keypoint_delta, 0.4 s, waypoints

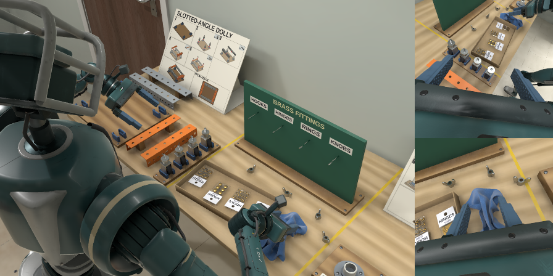R 157 999 784, 59 63 51, 64 3 -77, 53. L -245 841 1104, 76 58 -30, -37 0 -93, 110. Base. Camera 1058, -4 65 76, 100 6 0

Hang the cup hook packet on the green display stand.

R480471528515494495461544477 L500500500 B500500500
